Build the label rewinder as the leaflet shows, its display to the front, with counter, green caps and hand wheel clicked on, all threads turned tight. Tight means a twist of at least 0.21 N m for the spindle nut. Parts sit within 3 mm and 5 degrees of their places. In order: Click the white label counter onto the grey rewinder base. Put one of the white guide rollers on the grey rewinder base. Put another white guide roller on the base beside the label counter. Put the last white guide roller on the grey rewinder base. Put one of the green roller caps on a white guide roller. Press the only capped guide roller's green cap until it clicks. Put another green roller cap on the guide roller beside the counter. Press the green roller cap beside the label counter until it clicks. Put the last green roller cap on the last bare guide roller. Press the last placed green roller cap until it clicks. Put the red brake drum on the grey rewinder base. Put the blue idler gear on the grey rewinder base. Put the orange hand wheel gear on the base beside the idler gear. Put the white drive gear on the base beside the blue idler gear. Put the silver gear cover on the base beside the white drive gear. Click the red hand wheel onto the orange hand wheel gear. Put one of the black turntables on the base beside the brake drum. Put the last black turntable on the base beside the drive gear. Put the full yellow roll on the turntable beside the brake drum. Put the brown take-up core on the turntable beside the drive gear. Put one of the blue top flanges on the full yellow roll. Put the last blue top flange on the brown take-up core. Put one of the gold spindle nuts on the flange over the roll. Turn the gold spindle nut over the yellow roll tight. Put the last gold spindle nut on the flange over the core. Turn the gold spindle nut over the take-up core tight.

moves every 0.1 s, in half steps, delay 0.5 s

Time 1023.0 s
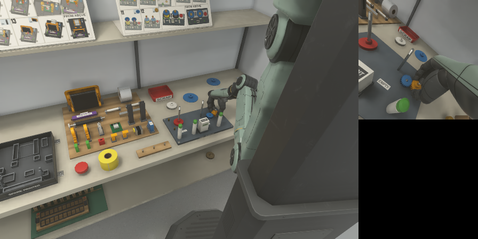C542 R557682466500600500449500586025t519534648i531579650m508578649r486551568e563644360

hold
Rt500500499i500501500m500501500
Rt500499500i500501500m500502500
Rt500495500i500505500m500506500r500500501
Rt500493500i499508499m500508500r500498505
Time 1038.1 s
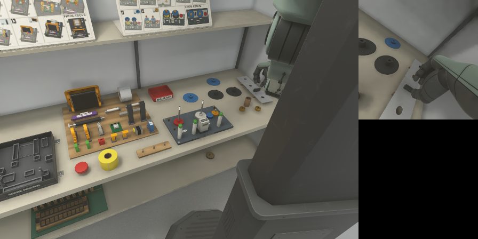C542 R629671523499600500467500594024t520535648i531577650m508578650r487548580e601611422

R498522499
R498530499
R500530500501502498500
R500528500
R498524499t500501500i500499500m500499500
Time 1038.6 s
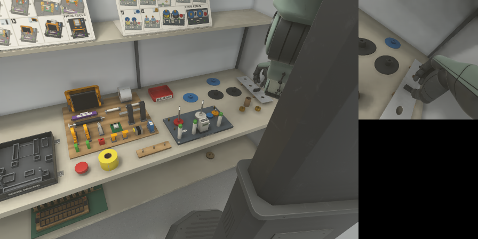C542 R629671523499600500467500594024t520535648i531577650m508578650r487548580e600611422

R500518500t500502500i499498500r500500499
R500512500t501509498i499495499m500496499r500500497
R500504500t500501500i500499500m500499500r500500499
R500502500t499498501i500502500r500500501
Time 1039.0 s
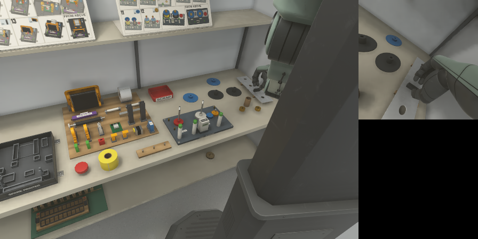C542 R629678523500600500468500595024t520535648i531577650m508578650r487548580e600611422

Rt499497501i500500501m500499500
Rt500502500i500496500m500496500
Rt500504500i500495500
Rt500504500i500494499m500496500
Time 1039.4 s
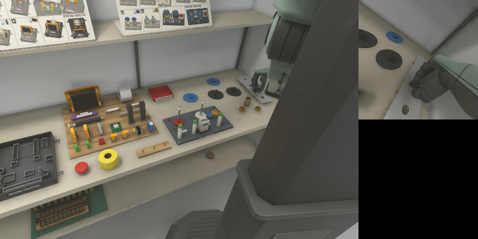C542 R629681523500600500468500595016t520540647i530574650m508575649r487548578e600611422

Rt500504500i500495500m500495500
Rt500504500i500497500
Rt499500500i500499500m499500500
Rt501509497i499496498m499497498r500500498
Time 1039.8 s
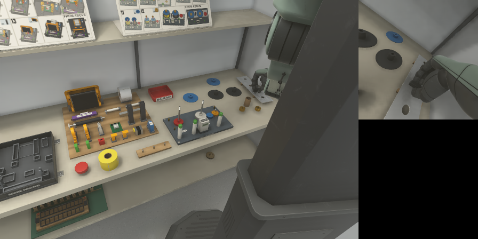C542 R629681523500600500468500595016t520538648i531573650m508573650r487548580e600611422

Rt502518493i498491496m499492496r500500496
Rt503524491i498488495m500489495
Rr500500496
Ri498488496r500500497
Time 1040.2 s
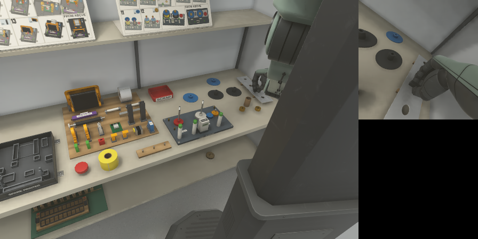C542 R629681523500600500468500595010t520541649i531569650m508570650r487548580e600611422

Rr500500497
Rr500501497
hold
Rr500501497
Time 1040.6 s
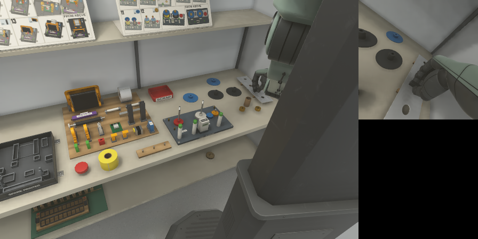C542 R629681523500600500468500595007t520543648i531568650m508569649r487548575e600611422

hold
Rr500501497
hold
hold
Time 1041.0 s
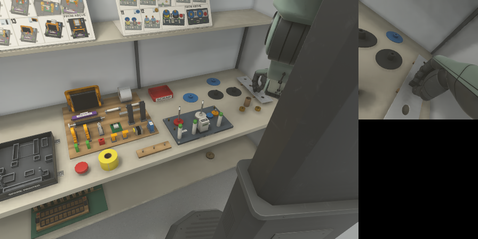C542 R629681523500600500468500595007t520543648i531568650m509569649r487549571e600611422

Rt503526489i497486494m499488494r500502499
R500498500t503527489
R500494500
R500488500t503527489
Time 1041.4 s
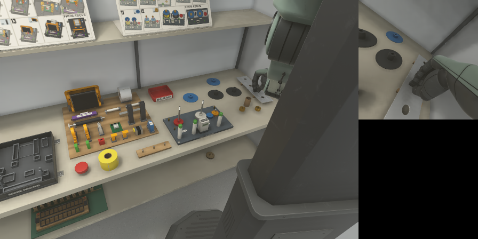C542 R629681523500600500468500595007t520543648i531568650m509569649r487550568e600611422

R500482500
R500480500
R500486500
hold
R500496500
hold
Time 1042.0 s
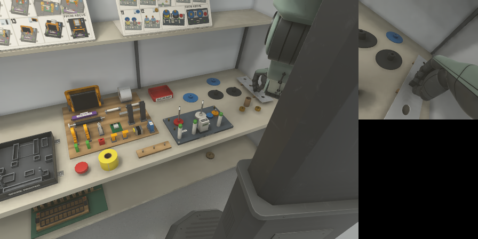C542 R629680523500600500468500595006t520543648i530568650m509569649r487552567e600611422

hold
hold
R493474493500504500500
R485454487500510500500
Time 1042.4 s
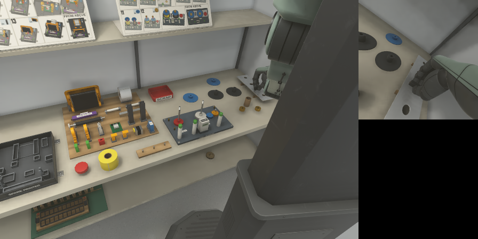C542 R629678523500600500468500595006t520543648i530568650m509569649r487552567e600612422

R471456478500514500500
R458468469500518500500
R453474463500520500500
R446480458500522500500
R436486452500524500500
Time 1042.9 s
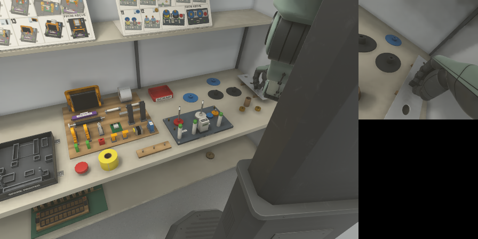C542 R627673522500600500471500596006t520543648i530568650m509569649r487552567e598615419

R428490446500528500500
R418494439502530501500
R413504436502532501500
R417516441500530500500
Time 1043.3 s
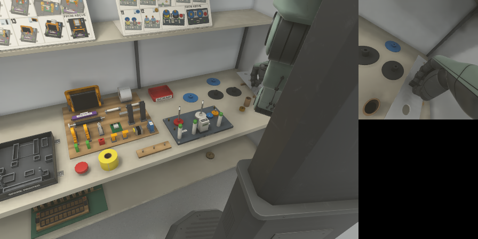C542 R617667514501600500486500599006t520543648i530568650m509569649r487552567e588626409

R428522453500526500500
R443524466499520502500
R459520475499514502500
R474512485500508500500
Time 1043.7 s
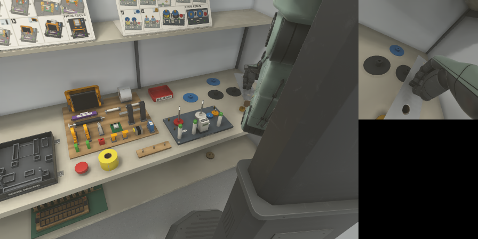C542 R600666501501600502509498600006t520543648i530568650m509569649r487552567e575637393

R487506491500504500500
hold
R498500499
hold
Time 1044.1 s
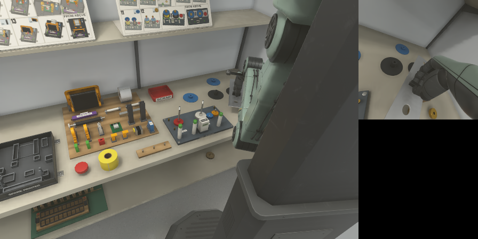C542 R587671492501600501525499597006t520543648i530568650m509569649r487552567e567641381

hold
hold
R500490500e500492500
R500478500e500478500
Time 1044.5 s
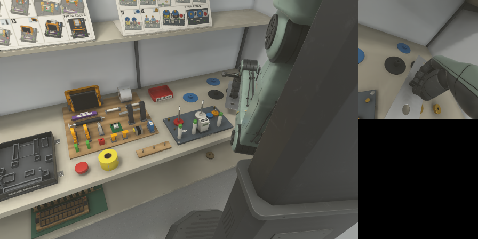C542 R585672491501600501527499596006t520543648i530568650m509569649r487552567e566641380

R500464500e500466500
R501454498e499460502
R501446498e499458504
R500448500e499458504
R500454500e501458503
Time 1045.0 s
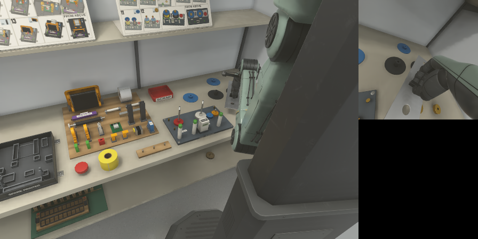C542 R585670491500600501527499596006t520543648i530568650m509569649r487552567e566639380

R500458500e500458500
R500458500e500458500
R500458500m498487493e500458500
R500458500e500458500
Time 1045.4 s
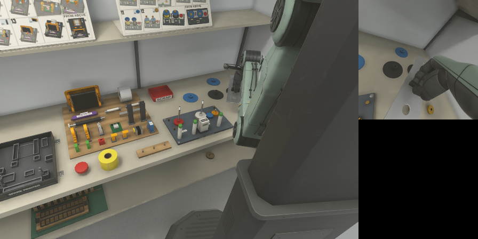C542 R585660491500600501527499596006t520543648i530568650m509569649r487552567e566633380

R500458500e500458500
R498458499e500458500
R498456499e500458500
R500456500e500458500
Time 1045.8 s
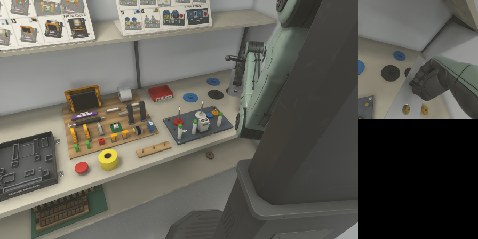C542 R585651491500600501527499596006t520543648i530568650m509569649r487552567e566623381

R500458500e500458500
R500462500e500460500
R500470500e499462497
R501480498e499472497
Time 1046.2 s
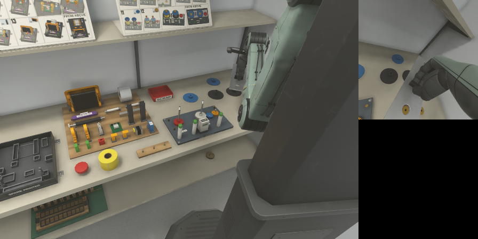C542 R585641491500600501527499596006t520543648i530568650m508569649r487552567e566612380

hold
hold
hold
hold
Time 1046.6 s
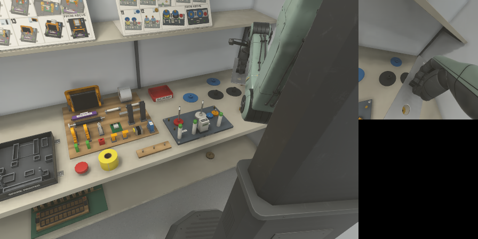C542 R585633491500600501527499596006t520543648i530568650m508569649r487552567e566603380

R479504488501506498500
R456510475501514498500
R435516461500524500500
R422520452500532500500t502526490i498485494m499487494
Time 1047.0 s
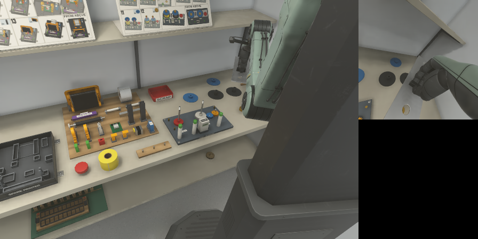C542 R585632491500600501527499596006t520543648i530568650m508569649r487552567e566601380

R417522448501534498500
R417522448501534498500
R418524449500534500500
R419524448500534500500
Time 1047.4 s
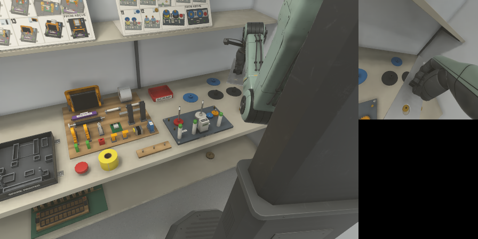C542 R577634486501600501537499593006t520543648i530568650m508569649r487552567e563603374

R417524448502534501500
R417524448499534502500
R417524448499536502500
R419524452499534502500
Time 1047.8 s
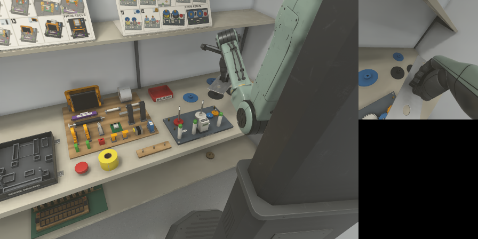C542 R559640475503600502560497580006t519543648i531568650m507569649r487552567e560604365

R425524457499530502500
R435522461497528501500
R450520471497520501500
R466520482497512501500
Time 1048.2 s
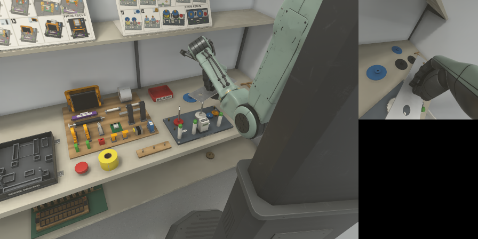C542 R540645463503600502579496561006t519543648i531568650m507569649r487552567e558603365

R484518492
R497512498499504502500
R500506500499502502500
hold
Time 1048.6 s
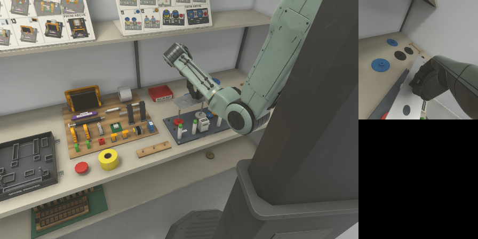C542 R526650455504600502590495544006t519543648i531568650m507569649r487552567e552603370

R500498500
hold
hold
R501500498500502500500
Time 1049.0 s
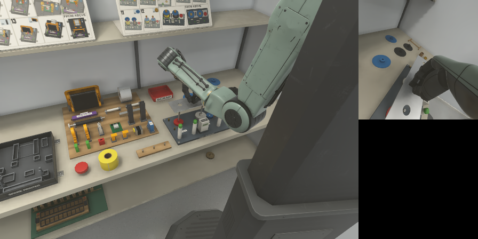C542 R524654454503600502591496541006t519543648i531568650m507569649r487552567e551602371

R501502498500504500500
hold
hold
hold
R500522500
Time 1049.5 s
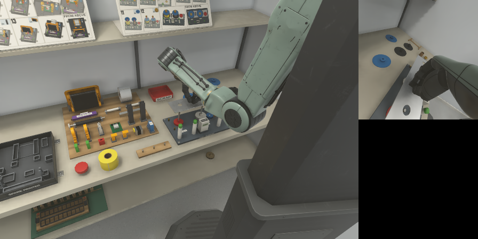C542 R524654454503600501591497540006t519543648i531568650m507569649r487552567e551602371

R500546500
R500562500
R500564500
R500556500
R500542500
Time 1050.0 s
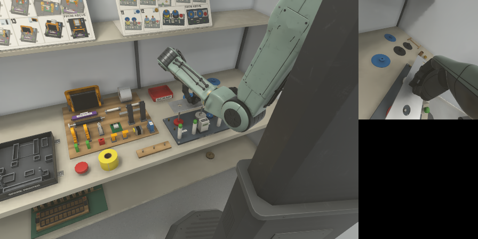C542 R524655454503600501592497539006t519543648i531568650m507569649r487552567e551602371

R501524498
R501512498
hold
R500500500
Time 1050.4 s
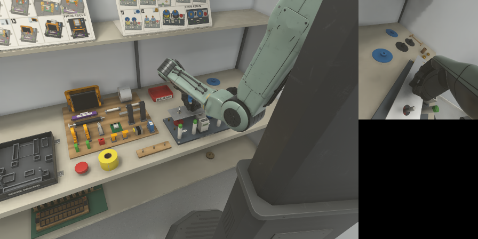C542 R524669454503600501592497539006t519543648i531568650m507569649r487552567e550602372

hold
hold
hold
R498502499
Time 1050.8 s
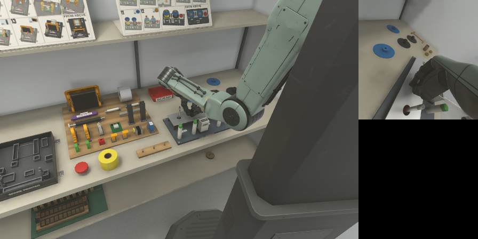C542 R524674454503600501592497539006t519543648i531568650m507569649r487552567e550602372

R498506499502500501500
R500508500
R501510498
R500512500t503526490i496484494
R500510500
R500506500
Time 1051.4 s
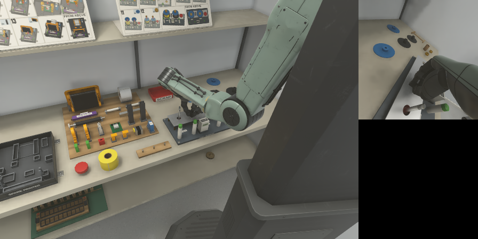C542 R524675454503600501592497539006t519543648i531568650m507569649r487552567e550602372

hold
hold
Rt503521492i498489495m500490495
Rt501507498i499496499m500497499
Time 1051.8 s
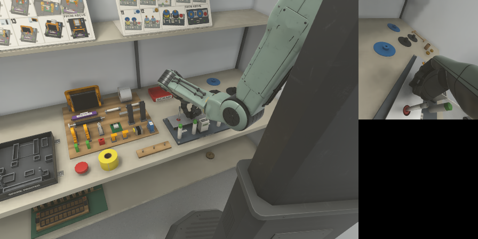C542 R524677454502600502592497539006t519543648i531567650m507568649r487552567e550602372

Rt500499500i500501500m500501500
hold
Ri500501500m500501500
Rt500499500i500501500m500501500
Rt500497500i500503500m500503500
Rt500495500i500506500m500505500r500498503
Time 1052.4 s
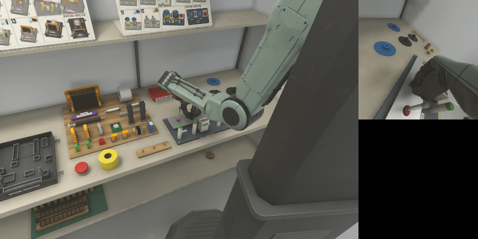C542 R524678454502600502592497539008t518542648i530568650m507569650r487552567e550602372

Rt501495500r500497507
Rt501496500m501502500r500497508
Rt501497500i501501500m501501500r500498507
Rt501497501r500499505
Rr500500504
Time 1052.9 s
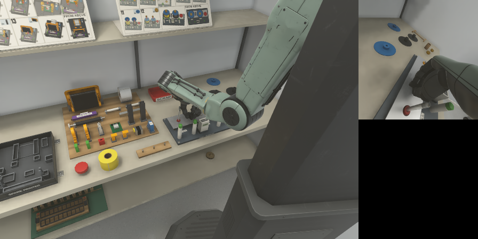C542 R524678454502600502592497539013t518539648i530571650m507572650r487552567e550602372

Rt501498501
hold
R500498500
R500476500500496500500t501499500
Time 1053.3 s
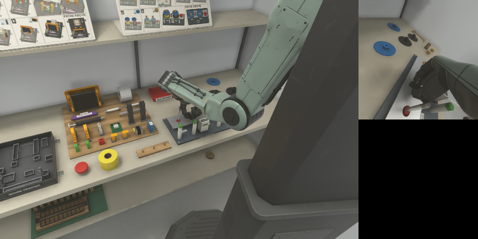C542 R524678454502600502592497539021t519536648i531575650m508575650r487548577e550602372

R498450499500490500500
R492428494500478500500t500501500
R489414488501470498500t499502500
R485410483498466499500
R481410482498464499500t499499500i500502500m500502500
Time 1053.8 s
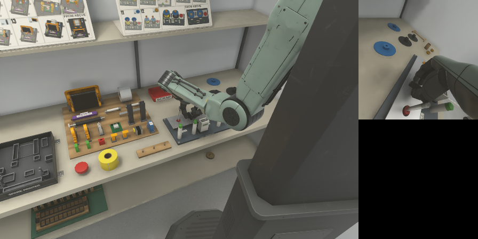C542 R524676454502600502591497540022t520534649i531575650m508576650r487548580e551602371

R481410482500464500500t500495500i500506500m500506500
R479412481500464500500t500491500i500509500m500509500
R480418479498466499500t500490500i500510500m500511500
R481424482498468499500t500489500i500511500m500511500
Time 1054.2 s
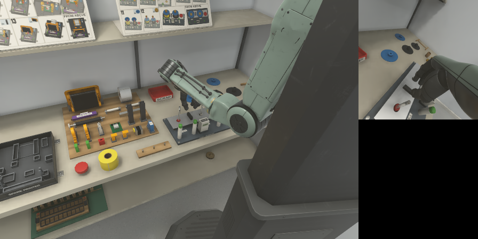C542 R522658451502600502581497558021t520536649i531575650m508576650r487548580e556603365

R483438486498474499500
R488454489497482501500
R493472493499490502500
R495484497500496500500
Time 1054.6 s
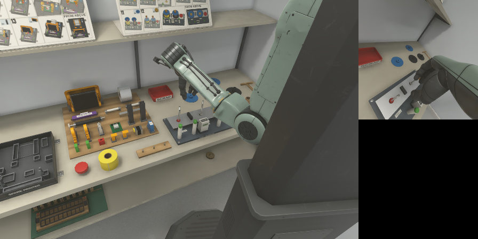C542 R518639447502600502563497578038t519528649i531584650m508585650r487548580e559604360

hold
R500498500
hold
hold
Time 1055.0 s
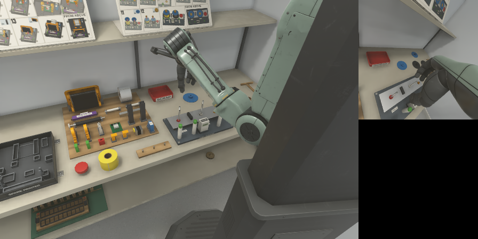C542 R515628445501600502551498586052t519521649i531592650m508592650r487548580e560604360

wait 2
R500506500e501506498
R500518500e501518498
R500530500e500532500
R500540500e501540498
R500548500e502542497
